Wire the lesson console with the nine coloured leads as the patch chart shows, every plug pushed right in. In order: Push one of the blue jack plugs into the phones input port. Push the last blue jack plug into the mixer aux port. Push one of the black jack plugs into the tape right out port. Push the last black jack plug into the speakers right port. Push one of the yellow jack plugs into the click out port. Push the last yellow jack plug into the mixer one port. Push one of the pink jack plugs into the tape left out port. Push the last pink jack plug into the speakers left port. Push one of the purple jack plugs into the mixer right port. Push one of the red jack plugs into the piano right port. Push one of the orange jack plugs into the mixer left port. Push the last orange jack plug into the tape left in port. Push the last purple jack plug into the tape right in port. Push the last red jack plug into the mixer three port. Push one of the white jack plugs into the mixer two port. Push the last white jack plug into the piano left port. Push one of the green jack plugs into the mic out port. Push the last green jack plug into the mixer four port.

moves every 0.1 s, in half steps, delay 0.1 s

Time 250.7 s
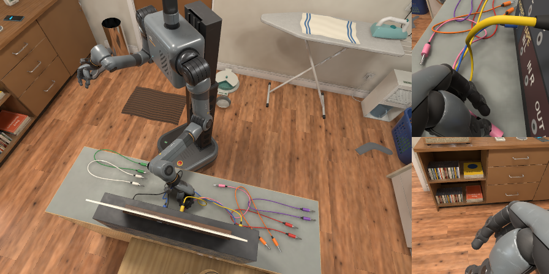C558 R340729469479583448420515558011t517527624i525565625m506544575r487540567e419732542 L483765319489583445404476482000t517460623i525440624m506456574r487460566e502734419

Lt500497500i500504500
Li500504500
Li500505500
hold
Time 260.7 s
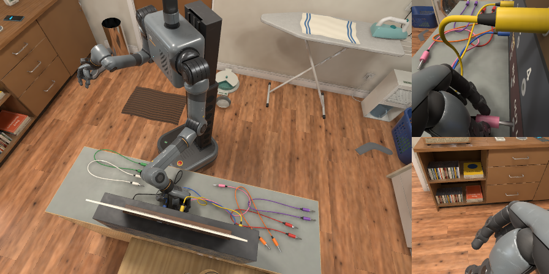C558 R340729469479583448420515558011t517527624i525565625m506544575r487540567e419732542 L481763313500585448403486478000t515464623i525441624m506455564r486458557e495733410

L498504499t505494498i499508497
Lt501498499i500503499
Lt499500500i500499500
Lt499501500
Lt500502500i500499500
L500504500
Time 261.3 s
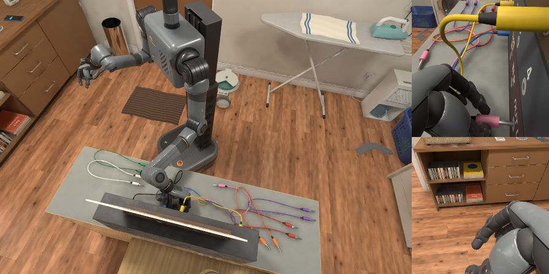C558 R340729469479583448420515558011t517527624i525565625m506544575r487540567e419732542 L481764313500585447403486478002t515465623i525439625m506455564r486458557e495733411

hold
Li500501499
hold
L500500500t500502500i500498499
Lt501505501i501496500m500501505r500501504
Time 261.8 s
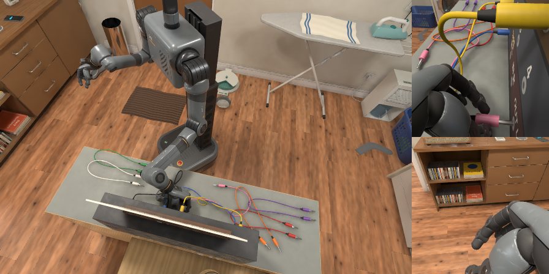C558 R340729469479583448420515558011t517527624i525565625m506544575r487540567e419732542 L481764313500585447403486478004t515467623i525438624m506455564r486458557e495733411

Lt501505501i500495501m500502507r500502506
Lt501504501i500497501m500501507r500502507
Lm500500506r500501505
L503500507498500503500t501502500i500501500r500500504
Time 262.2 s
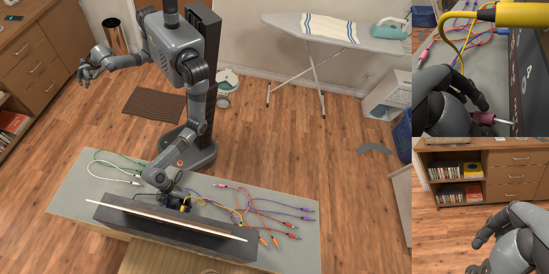C558 R340729469479583448420515558011t517527624i525565625m506544575r487540567e419732542 L481764313500585448403486478010t516472624i525433625m506457571r487460563e495733411

L506502513498502506500m500499503
L509502520496504509500
L509502523495506511500m500500501
L509504520496504509500
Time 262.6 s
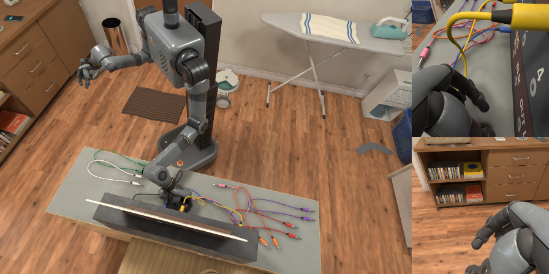C558 R340729469479583448420515558011t517527624i525565625m506544575r487540567e419732542 L482764316494584446404481480012t517473624i525434625m506456575r487460566e498734417

L507506512498502506500
L504504505500502504500
hold
L500500500500500500500
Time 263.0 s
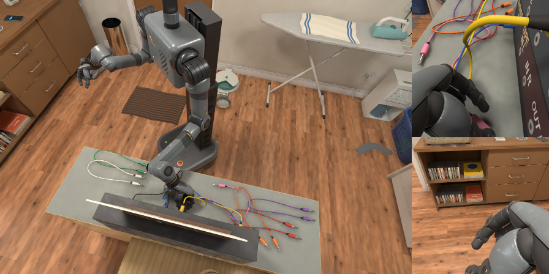C558 R340729469479583448420515558011t517527624i525565625m506544575r487540567e419732542 L483765318489583445405476482012t517473624i525434625m506456575r487460566e499735420

hold
L499498502
L501492503
L504484505500504500500
L508474510499510497500
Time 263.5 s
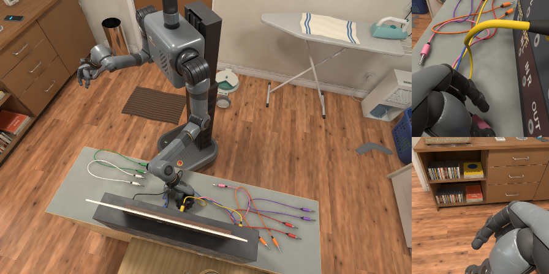C558 R340729469479583448420515558011t517527624i525565625m506544575r487540567e419732542 L483763318489583445404476483012t517473624i525434625m506456575r487460566e500735420

L512470515499518497500e535498516
L514474516498528496500e567492514
L514484516497534493500e591482513
L512492515497538493500e585478519
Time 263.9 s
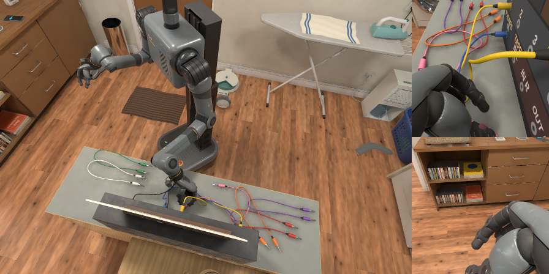C558 R340729469479583448420515558011t517527624i525565625m506544575r487540567e419732542 L486758321482582446402479502012t517473624i525434625m506456575r487460566e513733423

L512498515499538494500e569480530
L511504512499538494500e560480532
L510508511498538496500e556476531
L511514509498534496500e550476530
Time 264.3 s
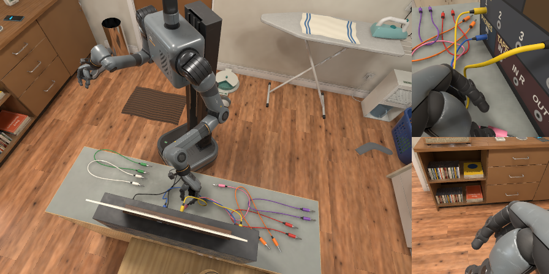C558 R340729469479583448420515558011t517527624i525565625m506544575r487540567e419732542 L488758324472583451405483526012t517473624i525434625m506456575r487460566e523729428

L512520510498526496500e540478526
L509520508499516497500
L506514506500508500500
hold
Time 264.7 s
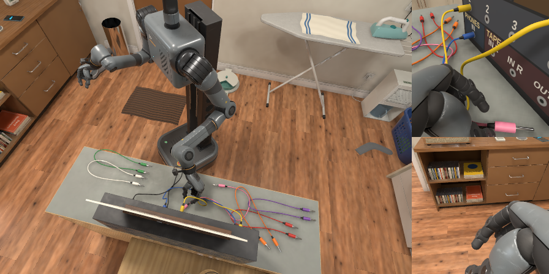C558 R340729469479583448420515558011t517527624i525565625m506544575r487540567e419732542 L490762326465583456411485542012t517473624i525434625m506456575r487460566e532725434

L502502501
hold
hold
L500510496t500499500
L501518491498502499500t500495499i499504499m500500499r500500499
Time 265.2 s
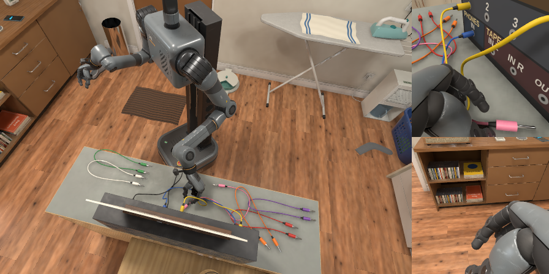C558 R340729469479583448420515558011t517527624i525565625m506544575r487540567e419732542 L490763326465583456411485542012t517473624i525434625m506456575r487460566e532725434

L500526488t500498500i500502500m500499500r500500501
L500528488500502500500t500498500m500499500r500500501
L498526489t501496499i500504499m500500499r500500499
L497518491t500501500i500501500m500501500r500500499
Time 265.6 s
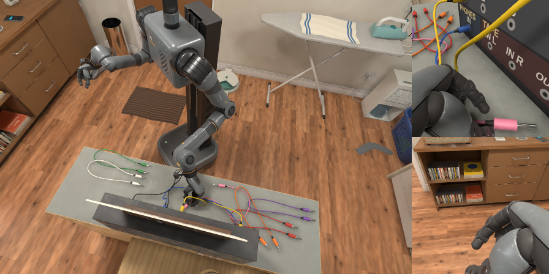C558 R340729469479583448420515558011t517527624i525565625m506544575r487540567e419732542 L490769324465583456411485544007t517470623i525437624m506456574r487460567e531725432

L496514495t500497499i500504499m500501499
L498510496t499501501i500499501m500500501r500500501
L497508498t500498500i500501500
Lt500495499i500504499m500500498r500500498
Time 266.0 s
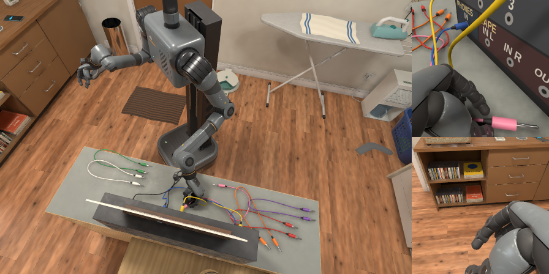C558 R340729470479583448420515558011t517527624i525565625m506544575r487540567e419732542 L489770323465582456411485544004t517468623i525439624m506456575r487460567e530726432

L499508497501500498500t500491497i499509497m500500497r500500497
Lt500491498m500500497
L501508498m500500497r500500497
Lm500500497r500500497
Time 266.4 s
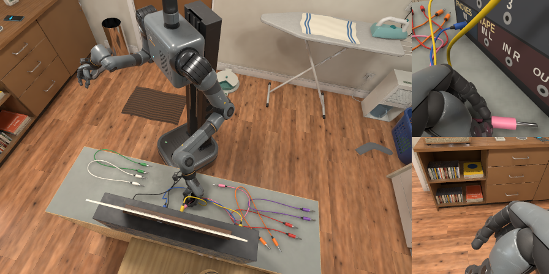C558 R340729470479583448420515558011t517527624i525565625m506544575r487540567e419732542 L489770323465583456411486544000t518464622i524446622m506456571r487460563e530726432

Lt499496499i500501500m500500497
Lt499498500i500499501m500500497r500500497
Lt499497499r500499498
Lt499496499i500502499
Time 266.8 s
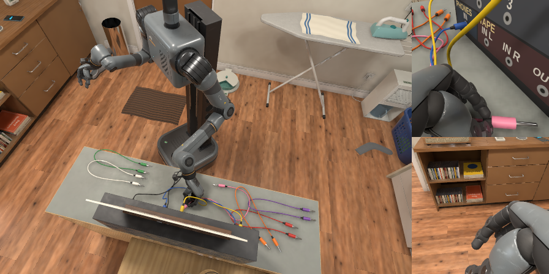C558 R340729470479583448420515558011t517527624i525565625m506544575r487540567e419732542 L489770323465583456411486544000t518464623i524444623m506456567r487459560e530726432

L501504498t500494499i500504499m500500499r500499499
L501502498t500493498i500504498m500499498r500499499
Li500504499
Lt500493498i500505498m500499498r500499498
